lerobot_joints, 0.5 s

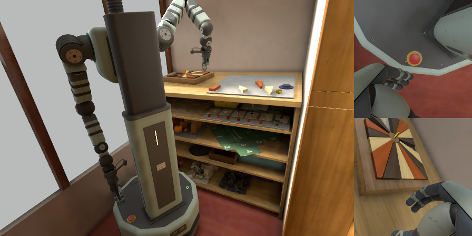R joints 155 40 -112 137 -71 6 -63, 119 -525 914, -1 0 -100, 78 -62 -1, 40, tips 12 13 105, 20 66 105, 6 66 105, -8 34 55. L joints 25 3 6 56 4 0 -5, -79 202 419, -92 0 -39, -39 -1 92, 81, tips 13 10 103, 18 -89 104, 3 -90 105, -11 -90 102. Torso joints 691. Base. Camera -874 279 1144, 80 -45 -40, -53 -84 -10
{"right_j1.pos": 155.1, "right_j2.pos": 40.2, "right_j3.pos": -111.8, "right_j4.pos": 136.8, "right_j5.pos": -70.8, "right_j6.pos": 6.1, "right_j7.pos": -62.7, "right_grip.pos": 50, "right_thumb_x.pos": 12.3, "right_thumb_y.pos": 13.0, "right_thumb_z.pos": 104.9, "right_index_x.pos": 20.4, "right_index_y.pos": 66.1, "right_index_z.pos": 105.0, "right_middle_x.pos": 5.5, "right_middle_y.pos": 65.8, "right_middle_z.pos": 105.3, "right_ring_x.pos": -8.1, "right_ring_y.pos": 33.7, "right_ring_z.pos": 55.1, "left_j1.pos": 25.2, "left_j2.pos": 2.7, "left_j3.pos": 5.9, "left_j4.pos": 55.9, "left_j5.pos": 3.5, "left_j6.pos": 0.5, "left_j7.pos": -5.3, "left_grip.pos": 100, "left_thumb_x.pos": 12.6, "left_thumb_y.pos": 10.3, "left_thumb_z.pos": 103.3, "left_index_x.pos": 17.8, "left_index_y.pos": -89.0, "left_index_z.pos": 104.3, "left_middle_x.pos": 3.4, "left_middle_y.pos": -89.5, "left_middle_z.pos": 105.3, "left_ring_x.pos": -10.6, "left_ring_y.pos": -90.1, "left_ring_z.pos": 102.1, "t1.pos": 690.8, "forward.pos": 0.0, "left.pos": 0.0, "turn_left.pos": 0.0}

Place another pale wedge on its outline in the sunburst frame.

{"right_j1.pos": 162.9, "right_j2.pos": 50.3, "right_j3.pos": -135.4, "right_j4.pos": 135.1, "right_j5.pos": -72.0, "right_j6.pos": 16.3, "right_j7.pos": -42.6, "right_grip.pos": 50, "right_thumb_x.pos": 12.3, "right_thumb_y.pos": 12.9, "right_thumb_z.pos": 104.9, "right_index_x.pos": 20.4, "right_index_y.pos": 66.3, "right_index_z.pos": 105.1, "right_middle_x.pos": 5.5, "right_middle_y.pos": 65.4, "right_middle_z.pos": 105.3, "right_ring_x.pos": -8.1, "right_ring_y.pos": 33.6, "right_ring_z.pos": 54.4, "left_j1.pos": 25.2, "left_j2.pos": 2.7, "left_j3.pos": 5.9, "left_j4.pos": 55.8, "left_j5.pos": 3.5, "left_j6.pos": 0.4, "left_j7.pos": -5.3, "left_grip.pos": 100, "left_thumb_x.pos": 12.6, "left_thumb_y.pos": 10.3, "left_thumb_z.pos": 103.3, "left_index_x.pos": 17.8, "left_index_y.pos": -89.0, "left_index_z.pos": 104.3, "left_middle_x.pos": 3.4, "left_middle_y.pos": -89.5, "left_middle_z.pos": 105.3, "left_ring_x.pos": -10.6, "left_ring_y.pos": -90.1, "left_ring_z.pos": 102.1, "t1.pos": 690.8, "forward.pos": -0.1, "left.pos": -0.2, "turn_left.pos": 0.0}
